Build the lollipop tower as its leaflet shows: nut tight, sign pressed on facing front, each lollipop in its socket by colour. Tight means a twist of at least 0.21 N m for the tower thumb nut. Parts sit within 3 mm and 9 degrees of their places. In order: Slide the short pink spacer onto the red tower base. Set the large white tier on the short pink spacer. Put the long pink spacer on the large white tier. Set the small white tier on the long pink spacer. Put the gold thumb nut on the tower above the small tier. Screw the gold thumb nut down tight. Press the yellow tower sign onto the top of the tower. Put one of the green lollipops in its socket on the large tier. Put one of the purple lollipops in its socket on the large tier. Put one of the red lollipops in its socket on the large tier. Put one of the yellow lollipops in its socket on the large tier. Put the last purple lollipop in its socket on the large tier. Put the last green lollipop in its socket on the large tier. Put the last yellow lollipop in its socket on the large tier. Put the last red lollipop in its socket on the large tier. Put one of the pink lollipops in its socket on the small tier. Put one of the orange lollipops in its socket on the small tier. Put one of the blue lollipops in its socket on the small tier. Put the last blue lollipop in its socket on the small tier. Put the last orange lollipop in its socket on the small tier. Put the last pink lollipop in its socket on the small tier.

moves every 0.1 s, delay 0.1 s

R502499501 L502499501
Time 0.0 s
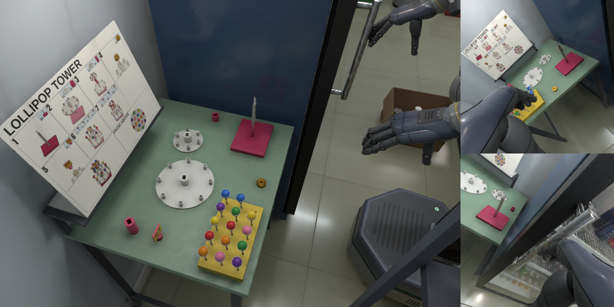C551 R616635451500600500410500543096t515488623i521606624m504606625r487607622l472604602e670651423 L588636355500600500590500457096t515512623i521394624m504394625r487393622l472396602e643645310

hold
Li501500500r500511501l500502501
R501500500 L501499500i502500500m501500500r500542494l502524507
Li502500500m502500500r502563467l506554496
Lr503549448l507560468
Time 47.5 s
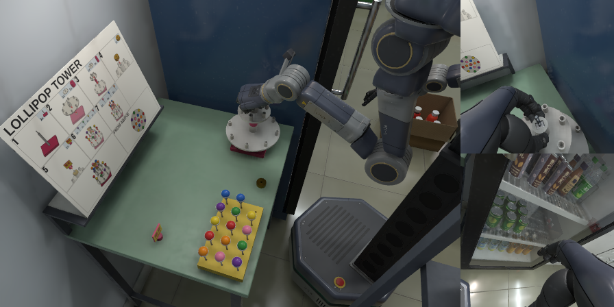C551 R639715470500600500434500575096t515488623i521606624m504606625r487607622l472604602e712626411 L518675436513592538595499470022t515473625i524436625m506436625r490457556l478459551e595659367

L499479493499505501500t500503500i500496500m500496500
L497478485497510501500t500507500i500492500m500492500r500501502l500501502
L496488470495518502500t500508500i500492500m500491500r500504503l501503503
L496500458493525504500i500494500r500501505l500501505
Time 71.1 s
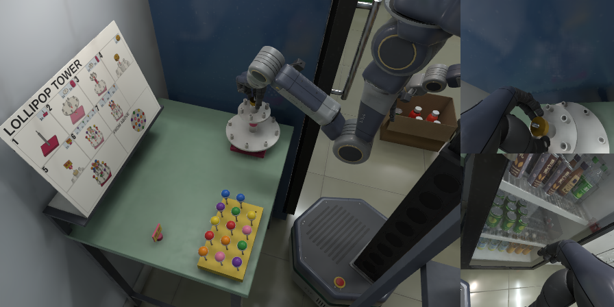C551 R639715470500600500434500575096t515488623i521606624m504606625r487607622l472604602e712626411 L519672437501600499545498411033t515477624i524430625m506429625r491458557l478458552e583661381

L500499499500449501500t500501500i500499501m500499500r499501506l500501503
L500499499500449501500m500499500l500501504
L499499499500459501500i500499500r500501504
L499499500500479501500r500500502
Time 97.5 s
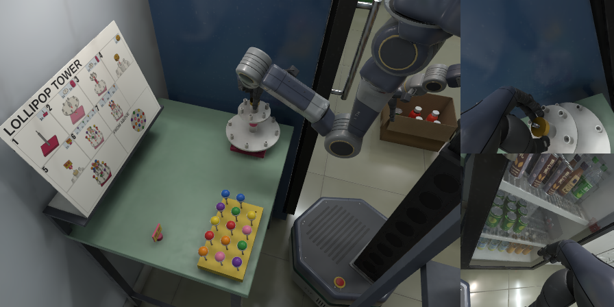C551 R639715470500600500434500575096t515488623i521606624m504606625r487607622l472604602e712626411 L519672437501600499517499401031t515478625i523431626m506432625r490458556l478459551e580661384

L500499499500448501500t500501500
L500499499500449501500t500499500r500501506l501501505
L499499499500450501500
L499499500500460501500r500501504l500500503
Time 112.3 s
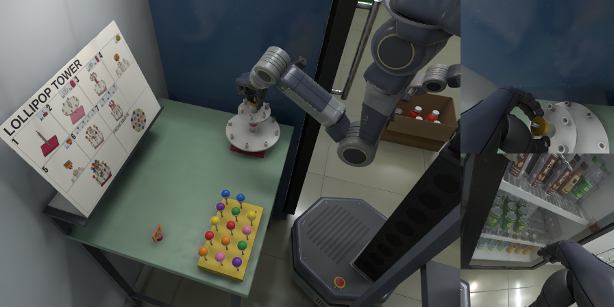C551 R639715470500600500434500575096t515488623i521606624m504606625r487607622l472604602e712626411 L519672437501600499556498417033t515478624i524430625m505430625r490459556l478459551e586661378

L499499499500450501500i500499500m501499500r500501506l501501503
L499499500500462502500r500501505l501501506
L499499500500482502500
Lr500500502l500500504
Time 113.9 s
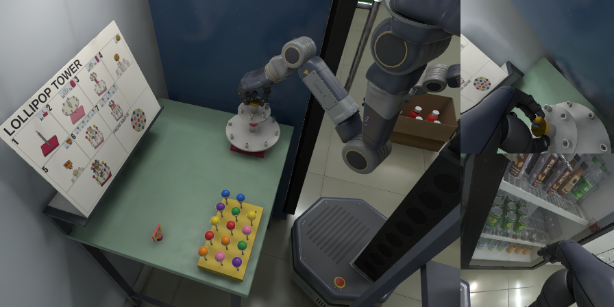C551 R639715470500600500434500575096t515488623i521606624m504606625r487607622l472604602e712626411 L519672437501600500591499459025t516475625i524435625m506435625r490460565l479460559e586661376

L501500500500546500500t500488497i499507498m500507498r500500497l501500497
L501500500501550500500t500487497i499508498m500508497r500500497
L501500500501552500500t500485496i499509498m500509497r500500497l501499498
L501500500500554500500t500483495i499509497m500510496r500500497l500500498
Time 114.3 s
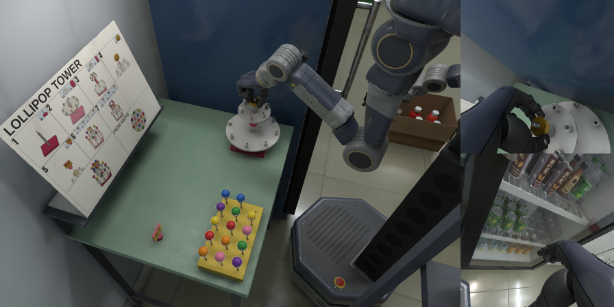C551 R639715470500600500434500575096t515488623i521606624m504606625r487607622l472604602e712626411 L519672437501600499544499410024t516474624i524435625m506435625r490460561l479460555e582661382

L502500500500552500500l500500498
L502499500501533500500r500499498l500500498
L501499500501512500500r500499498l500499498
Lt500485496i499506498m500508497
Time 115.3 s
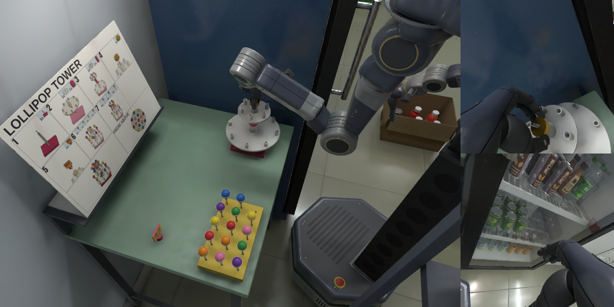C551 R639715470500600500434500575096t515488623i521606624m504606625r487607622l472604602e712626411 L519672437500600500484500401025t515475624i524436625m507435625r490458556l478458551e572660390

L501500500500493500500t500502500i500497500m500497500
L501500500499480500500t500503499i500496500m500496499
L500500499499460500500t500504500i500495500m500494500r500500502l501500501
L500500498500449500500t500502500i500496500r500500504l501501504
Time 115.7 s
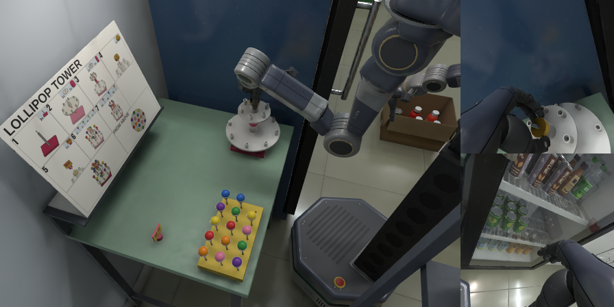C551 R639715470500600500434500575096t515488623i521606624m504606625r487607622l472604602e712626411 L519672437501600499509499400031t515478624i524432625m507431625r490459557l478459552e579661385

L501499498500447501500t500500501l500501503
L500498499500448501500t500499500r500499504
L499499500500450501500i500499500r500500504l500500502
L499500500500454501500r500500503
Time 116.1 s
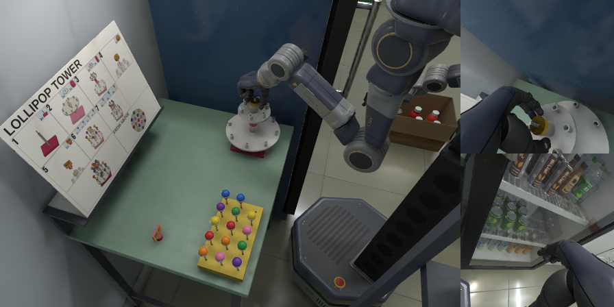C551 R639715470500600500434500575096t515488623i521606624m504606625r487607622l472604602e712626411 L519672437501600499578499437036t515479625i524429625m507428626r490459562l478460555e586661376

L499499500500471501500r500500502
L500499500500490501500r500500502l500500502
hold
hold
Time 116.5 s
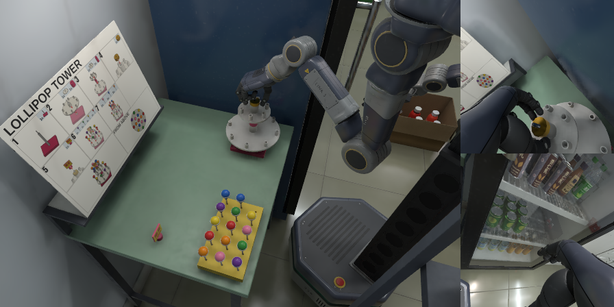C551 R639715470500600500434500575096t515488623i521606624m504606625r487607622l472604602e712626411 L518672437500600500595500467036t515479624i524428625m507428626r490459566l478460558e585661376

Ll501500501
Rt517509502i501507497m500503500r500501500
Rt548539497i502520490m500516497r499508497l499502499
Rt559569479i504529482m500529491r498521491l496506496
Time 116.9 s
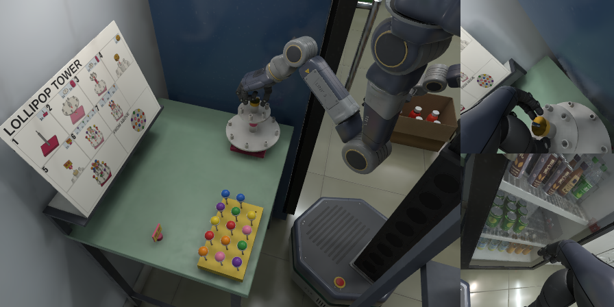C551 R639715470500600500434500575096t526493625i522609623m504609625r487608621l472604602e712626411 L519672437500600500594500467036t515479624i524428625m507428626r490459566l479460559e585661376

Rt536587459i505530476m500537482r497525486l492512490
Rt496577456m500529481r496526482l491514488
Rt480547472l492513487 Ll500501500
Rt484519489i500503496r499506495l496505495
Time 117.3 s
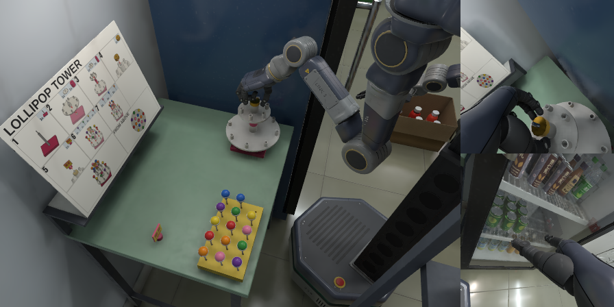C551 R639715470500600500434500575039t571590582i526639602m504650606r483639604l463617593e712626411 L519672437500600500594500467036t515479624i524428625m507428626r490459566l479460559e585661376

Rt491505498i501498502m501493506r500498501l498502497
Rt494495509i502492508m501452523r501471517l500491507
Rt488487515i503483513m501403505r505420511l506455516
Rt481481515i502477514m501403456r507403469l515424493
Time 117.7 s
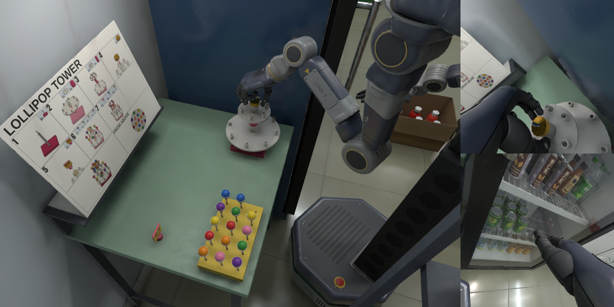C551 R639715470500600500434500575014t556597582i528633608m505619623r484622614l461613596e712626411 L519672437500600500594500467036t515479624i524428625m507428626r490459566l479461559e585661376

Rt480485509i501484509m501443439r505433443l516432457
Rt486493501i500493503r502479450l517470451
Rt493497500i500498500m500500487l504496472
Rt499497501i500501499m500501496l499500491
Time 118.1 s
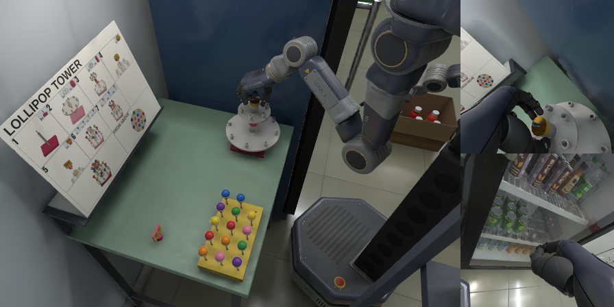C551 R639715470500600500434500575000t534581594i528609623m506540567r490537563l479537560e712626411 L519672437500600500594500467036t515479624i524428625m507428626r490459566l479461559e585661376

R499500499t500498500i500502499r500500498l500500498 Lt500496500i500503500m500505500
R495504494499496503500t500500499i501503498m500500499r500500498l500501499 Lt500495500i500504500
R490509488497491506500t500499500l500501499 Li500504500m500506500
R483514481495485509500t500499501 L500500500500501500500t500501500i500504500m500506500
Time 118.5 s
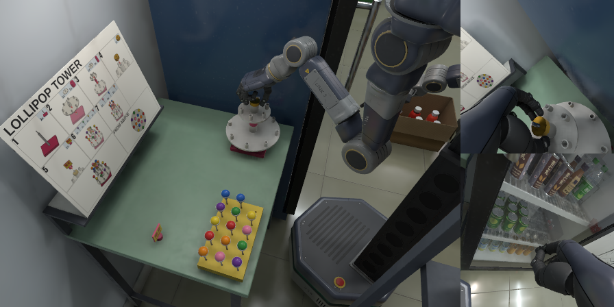C551 R637716468497600499431499572000t533579594i528607624m506540564r490537559l478537555e715627416 L519672437500600500594500467029t515476624i524431625m507432626r490459566l479461559e585661376

R475519475493480512500 Lt500501500i500504501m500506500
R470522470491477514500 L500500500500501500500i500504501m500501500
R467522467490475516500 Li500505500m500500499
R464522465491475517500 L501500499500504500500t500496500i499503499m500504499
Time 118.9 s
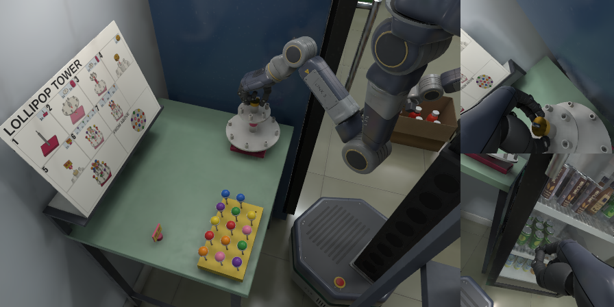C551 R625725455481597483412491547000t533578595i529606624m506540564r490537559l478538555e719634447 L518672437500600500594500466027t515477625i524435626m507435626r490459566l479461559e586661376

R462521464492476518500 L501500499500511500500t501490498i499505498m500507498r500500498l500499499
R461518463492478519500 L501500499500527499500t501486496i499507497m499509497r500500497l501500497
R460514463493479519500 L502500500500543499500t501484496i499509497m499509496l501500497
R459509464496483521500 L502500500501550500500t501483495i499510497m499510496r500500497l501500497
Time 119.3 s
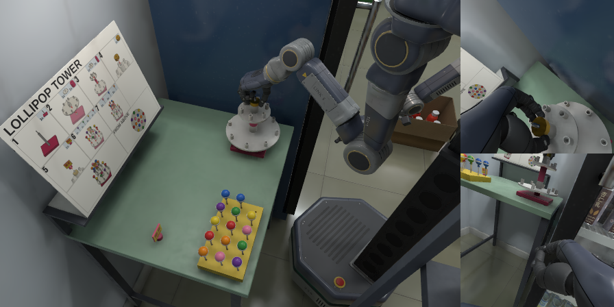C551 R607734439465586462406469517000t533578595i529606624m506540564r490537559l478538555e700647469 L518672437501600499580499440023t515474624i524435625m506437626r490459564l479461557e586661376

R458505465499487524500 L502499500501551500500t501484496r500500497
R455496468503493525500 L502499499501553500500m500509497l500500498
R452486473506500526500 L502499499501555500500r499500497l500500498
R452477481510509525500 L502499499501541500500
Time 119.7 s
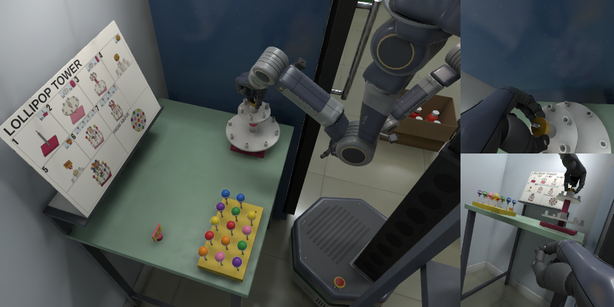C551 R586733424443569455422437502000t533578595i529606624m506540564r490537559l478538555e680658459 L519672437500600500513500401023t515474624i524436625m506437625r491460561l479461554e576661388

R453468490512516521500 L502499499500518500500r500499497l500499498
R455461499514521515500 Lt500486497i498508498m500507497
R457457505514523510500 Lt500488497i498507498r500499498
R459457511514524505500 L502499499500500500500t500486497i498508498l500499499
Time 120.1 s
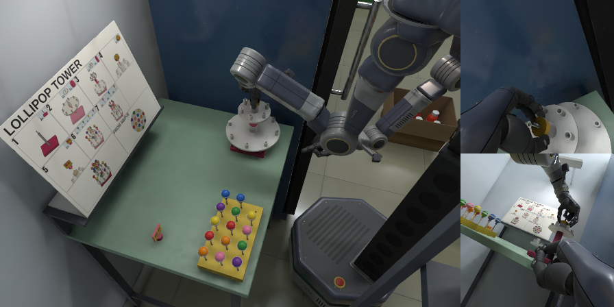C551 R562715423416554490445417505000t533578595i529606624m506540564r490537559l478538555e671660453 L519672437500600500486500401023t515475624i524436625m506437626r490459557l479460552e572660390

R461456515513524500500 Lt501484496i499509498m500509497r499499499
R464457517512521497500 Lm500509496l500499499
R467461517511518495500 Li499510497r500499499
R475470515508514495500 Lr500499499
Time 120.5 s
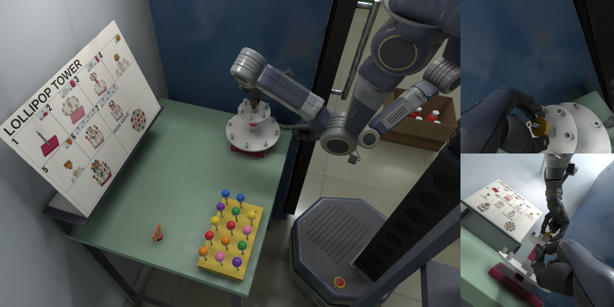C551 R547699430420555523446416508000t533578595i529606624m506540564r490537559l478538555e664661451 L519672437500600500485500401023t514474624i524436626m506437626r490458557l478459551e572660390

R485480510505509496500
R493489506503504497500i500504498
Ri499507496
R496498505500502500500i499510495
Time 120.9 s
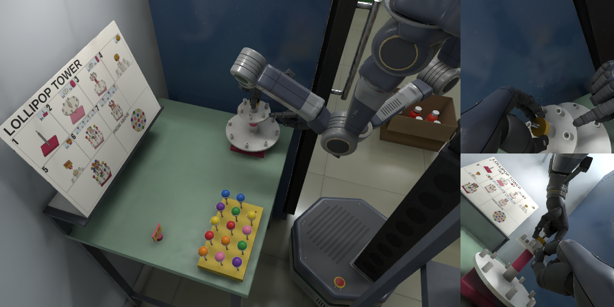C551 R542691433426557535442419508000t533577596i529599626m506540564r490537559l478538555e661661450 L519672437500600500485500401023t513474624i524436626m506436626r490457556l478459551e572660390

Ri499512494
Ri499513493
Ri498513492 Lt504485496i499508497
R496501506 Lt502493499i499504499m500505499
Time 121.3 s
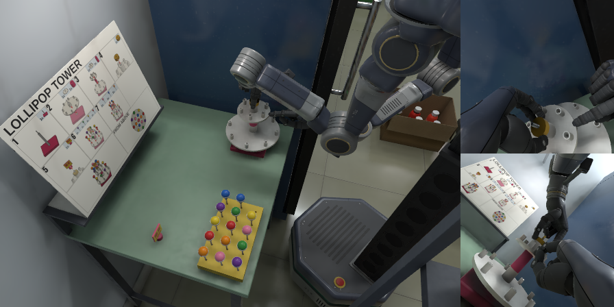C551 R541691434426556536443419508000t533578595i528607622m506540564r490537559l478538555e661661450 L519672437500600500485500401023t513474624i524436626m506437625r490457556l478459551e572660390

R497504504500502499500i500501500 L501499499500498500500t499500500i500499500m500499500
R498504503i501497502 L502499499500495500500t499501500i500498500m500498500
R500503501500501500500i501496503 L501499499500492500500t499502500i500497500m500497500
R501504500i501499501 L501500500499479500500t500504500i500497500m500496500
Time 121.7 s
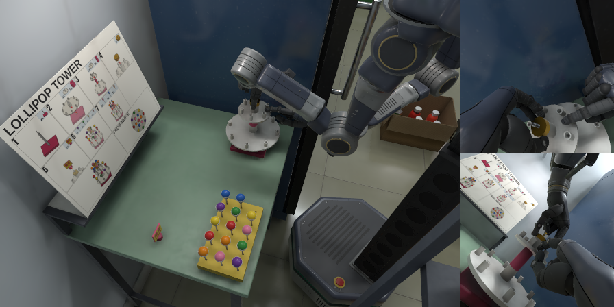C551 R539692436427557537442419509000t533578595i528610620m506540564r490537559l478538555e659661449 L519672437500600500490500400027t512476624i524434626m506434626r490457556l478459551e574660389

R501505499i500499501 L500500500499459500500t501505500i500494500m500493500r500501502l500501501
R502505500i501499501 L501499499500449501500t502503500m500495500r500501504l500501503
R502505500 L501499499500448501500t502500500l501503504
R501505500i501495502 L500499500500448501500t501498500r500501506l501501505
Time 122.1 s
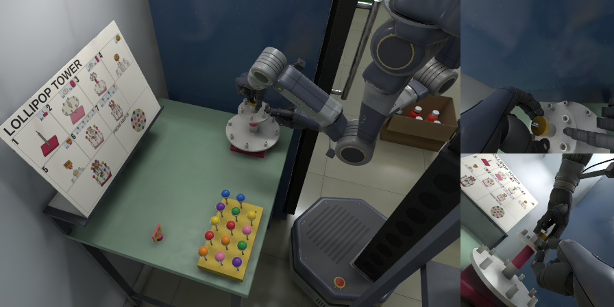C551 R539694436427556538442419510000t533578595i529614620m506540564r490537559l478538555e658661449 L519673437501600499550499413037t514480624i524428626m506428626r490458559l478460553e585661378

R500505500 L500499500500449501500
R500506500 L500499500500455501500t501499500i499500500r500501505l500500502
R500506500i501492503 L499498500500474501500r500500502l500500502
R501506500 Lr500500502
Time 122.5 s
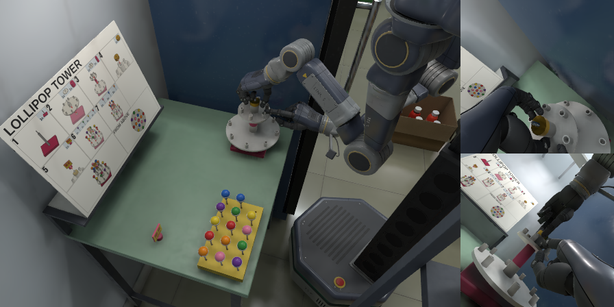C551 R539695436426556538443418510000t533578595i529617618m506540564r490537559l478538555e657661449 L519672437501600500594499465036t515478624i524428626m506428626r490460565l479461557e586661376

Ll500500502
Ri501490504
Ri501488505
Ri501487505 L501500500
Ri501486506 Lt500495500i500506500m500506500
Ri501485506
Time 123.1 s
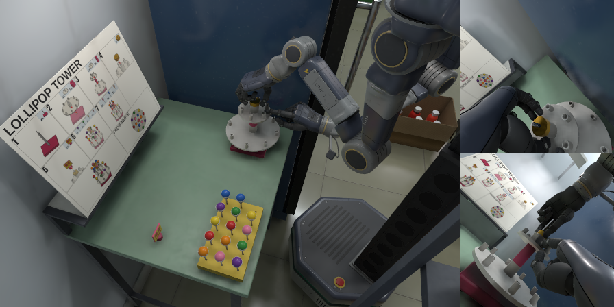C551 R539695436426556538444418510000t533578595i529617618m506540564r490537559l478538555e657661449 L518672437501600500594499467035t515478624i523428626m506428626r490459566l478461559e585661376

Ri501484506 L501500500500501500500i500506500m500506499
Ri500481506 Lt500501500i500506500m500506500
Ri500480506 Lt500499500i500502500m500501500
Ri500481506 L500500499500501500500t501492498i500504498m500503498r500500499l501500499
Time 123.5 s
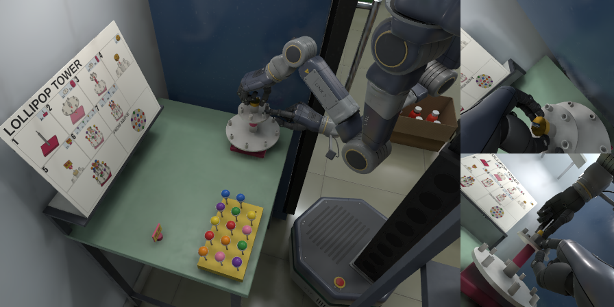C551 R539695436426555538444418510000t533578595i529615619m506540564r490537559l478538555e657661449 L518672437500600500594500466026t515476624i524434626m506435626r490459566l478461559e585661376

Ri500480506 L501500499500502500500t501485496i499506497m500505497r500500497l501500497
Ri500480506 L501500500500505500500t501482495i499508497m500507497
Ri500479506 L501499500500513500500i499509498r500500497l501500497
Ri500478506 L501499500500530500500m500507498r500500497l501499498
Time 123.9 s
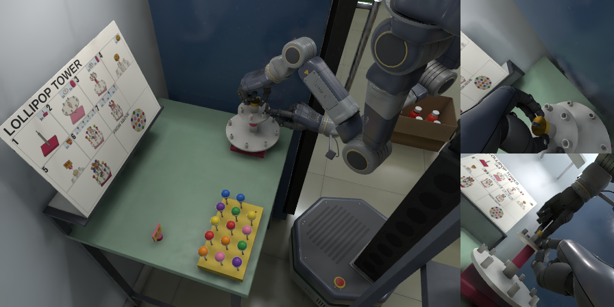C551 R539694436426555538444418510000t533578595i529614620m506540564r490537559l478538555e657661449 L519672437501600499592499460023t515473624i524434625m506435625r490460563l479461557e586661376

Ri500477506 L501500501500544500500r500500497l501499498
L501500501501550500500r500500497l500500498
Ri500477506 L502500501501552500500
Ri500476506 L502500501500553500500r500499497l500500498
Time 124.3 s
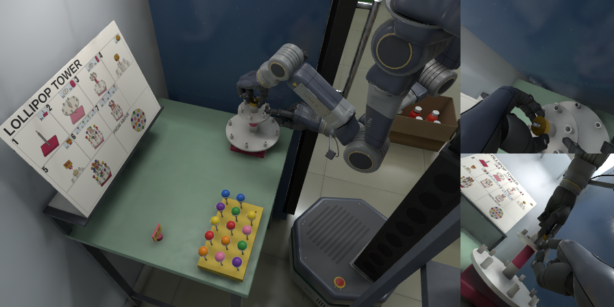C551 R539694436425555538444418510000t533578595i529613620m506540564r490537559l478538555e657661448 L518672437500600500548499412023t515473624i524434625m506435625r490460560l479460554e583661381

L502500500500552500500
Ri500475507 L502499500501535500500
Ri499475507 Lr499499498l500499499
Ri499474506
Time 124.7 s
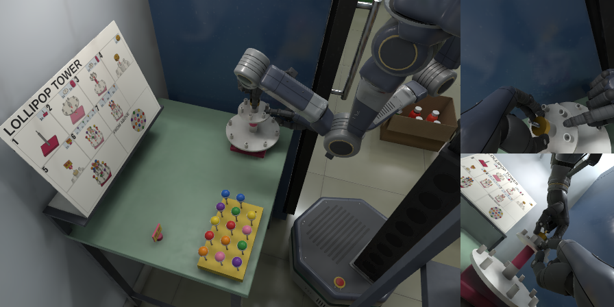C551 R539694436425555538445417510000t533578595i529612621m506540564r490537559l478538555e657661449 L518672437500600500489500401023t515473624i524434625m506436625r490459558l479460552e573660389

Ri499475506
R502510501 L501499500500500500500r500499499l500499499
hold
Ri499475506
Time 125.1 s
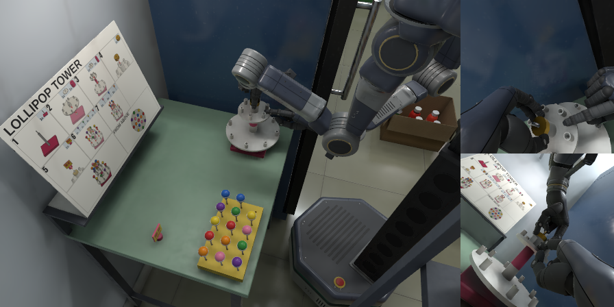C551 R539694436425554538445417510000t533578595i529611621m506540564r490537559l478538555e657661448 L518672437500600501489501401023t515473624i524434625m506435625r490457556l478458551e573660390

hold
L501500500500500500500
hold
Ri499475505
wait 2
Ri499474505 L502499500499499500500t501492499i499505499m500504499
L502499500499497500500t501500500i500501500m500501500
L502500500499495500500t500501500i500498500m500499500
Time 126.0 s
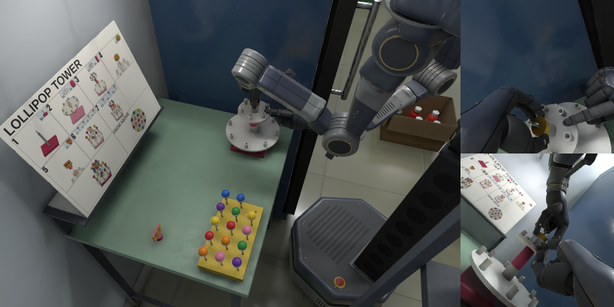C551 R539694436425554538445417510000t533578595i529611621m506540564r490537559l478538555e657661448 L519672437500600500490500400024t515474624i524434626m506435625r490457556l478458551e573660389

Ri499474505 L502500499500489500500t500502500i500497500m500497500
L501500499500471500500t500503500i500496500m500496500
L500500499499454500500i500496500m500496500
L500499499500449501500
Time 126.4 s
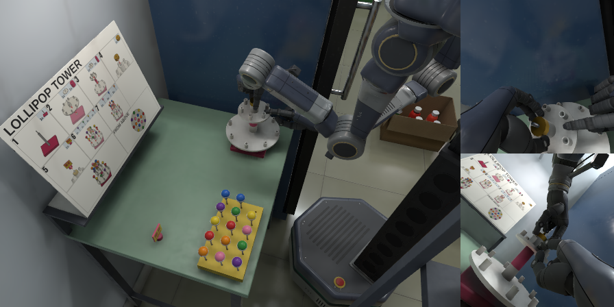C551 R539694436425554538445417510000t533578595i529610621m506540564r490537559l478538555e657661448 L519673437501600499522499403031t515477624i524430626m506432626r490457556l478458551e581661383

Ri498474505 L500499500500449501500i500498500m500497500r500502503l500501501
L500499500500450501500r500502506l501502505
Ri498473505 L499499500500451501500r500500505l500501504
Ri499473505 L499499500500464502500r500500503l500501503
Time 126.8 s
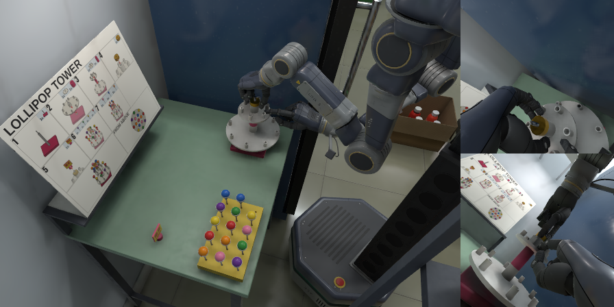C551 R539694436425554538445417510000t533578595i529610621m506540564r490537559l478538555e657661448 L519673437501600499584499446035t515478624i524428626m506428626r490459560l478460554e586661375

L499499500500483501500r500500502l501502503
Lr500500502
L500500500500500500500r500500502l501501502
Lr500500502
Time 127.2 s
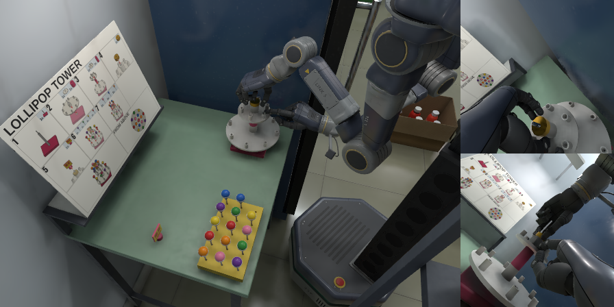C551 R539694436425554538445417510000t533578595i529610621m506540564r490537559l478538555e657661448 L518672437500600500595500468035t515478624i524428626m506428626r490459563l479462558e586661376

Lr500500502l500499501
hold
Lr500501501l500499501
L501500500r500501501
Ll500500501
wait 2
Ri498473505 Lt500495500i500506500m500506500
L500500501500501500500
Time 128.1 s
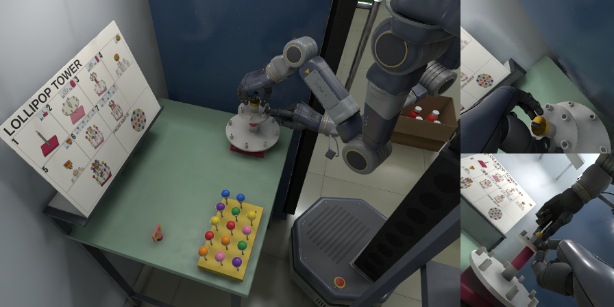C551 R539694436425554538445417510000t533578595i529610621m506540564r490537559l478538555e657661448 L519672437500600500594500467035t515478624i524428626m506428626r490460566l479461560e586661376

Lt500495500i500506500m500506500
Lt500501500i500506500m500506500
Li500506500m500501500
Ri499472505 L500500500500502500500t501495499i499502499m500503498
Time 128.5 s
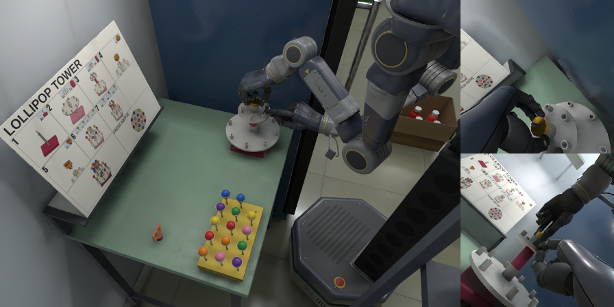C551 R539694436425554538445417510000t533578595i529610621m506540564r490537559l478538555e657661448 L519672437500600500594500466026t514476625i524435626m506434626r490460566l479461560e585661376

L501500499500505500500t501487497i499504498m500505497r500499498l500499498
L501499499500510500500t502482496i499506498m500507497r500500497l501500497
L501499500500526500500t501487497i499506498m500506498r500500497l501499497
L501500500500542500500r500500497l501499497
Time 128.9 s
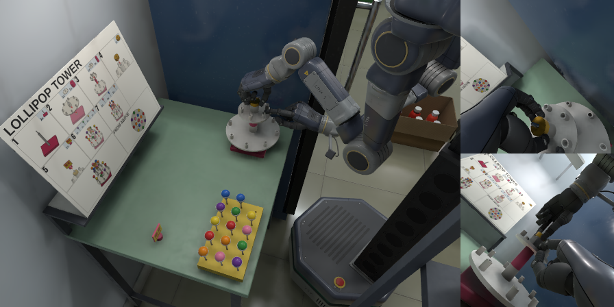C551 R539694436425554538445417510000t533578595i529610621m506540564r490537559l478538555e657661448 L519672437500600499589499454023t516473624i524435626m506435625r490460564l479461557e587661375

L501500500500549500500t498489497r500500497
L501500501500552500500t498487497i499507498m500507498r500500497l500500498
L501500501501553499500t498486496i499508498r500500497l500500498
L501499501501551499500l500500498
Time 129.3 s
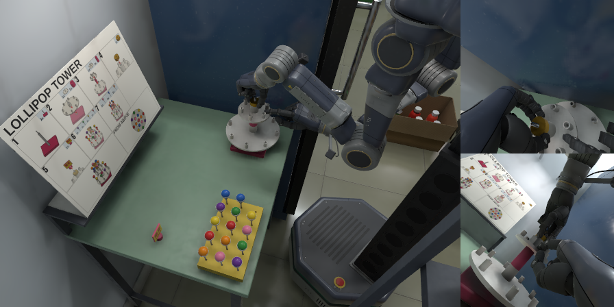C551 R539694436425554538445417510000t533578595i529610621m506540564r490537559l478538555e657661448 L519672437500600499534499406023t517473624i524436625m506435625r490460560l479460554e580661384

L501499501501533500500t497484495i499508498m499508497r500499497l500499498
Lt497483495l500499498
L501499501500502501500m500507497
Lt496483495r499499499l500499499
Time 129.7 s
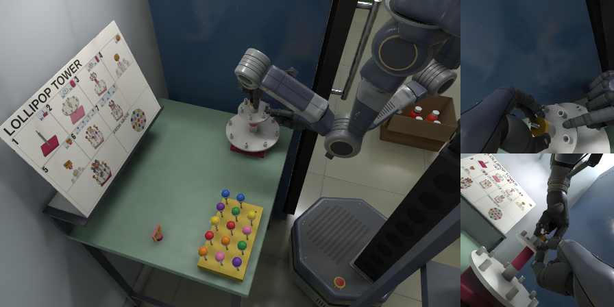C551 R539694435425554538445417510000t533578595i529610621m506540564r490537559l478538555e657661448 L519672437501600500495500400022t517474624i524436625m505436625r490459557l478459552e575660389

Lt496486497i499506499m500506498
L501499501500499500500t499495499i500502499m500502499r500499500
L501499500500498500500t500501500i500499500m500499500r501501501l500501501
L500500500500496500500t500502500i500498500m500498500
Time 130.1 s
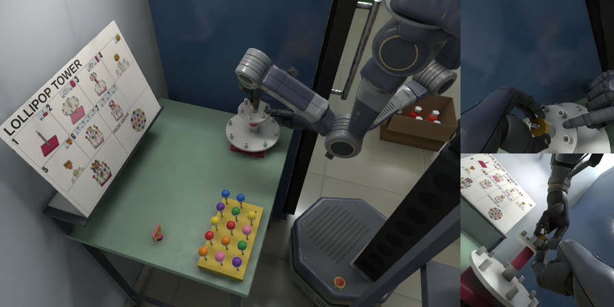C551 R538693436425554538445417510000t533578595i529610621m506540564r490537559l478538555e657661448 L519672437500600500496500400024t517475625i524436625m506435625r490458557l478458551e575660388

L500500500500491500500t500503500i500496500m500497500
L500500500499474500500t500503500i500495500m500496500
L500500500499457500500t499503500i500494500m500495500r499500503l500500502
L501500499500451500500t498501500m500496500r499501504l500500503
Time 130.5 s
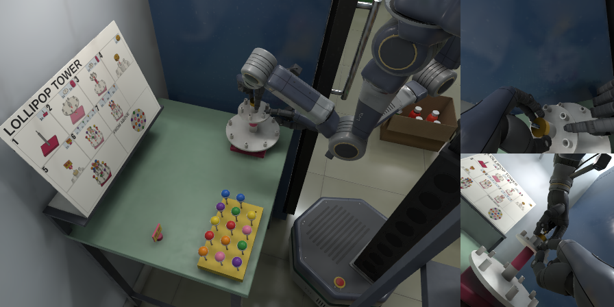C551 R538694436425554538445417510000t533578595i529610621m506540564r490537559l478538555e657661448 L519672437501600499525499403032t517478625i524431625m506431625r491459558l478459552e582661383

L500500499500450501500r500501504l500501503
Ri498472506 L500500499500450501500r500501503
L500499500500451501500r500500502l501502503
L499499500500465501500r500500502l501501503
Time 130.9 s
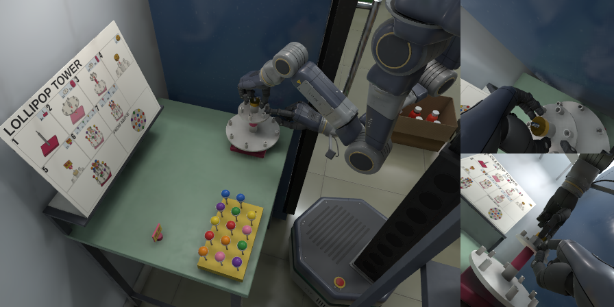C551 R539693436425554538445417510000t533578595i529610622m506540564r490537559l478538555e657661448 L519672437501600500589499455036t516479625i524428625m506428625r490461563l478460556e586661375

Ri498472505 Lr500500502l501501503
L500500500500497500500r500500502
hold
Lr500499501
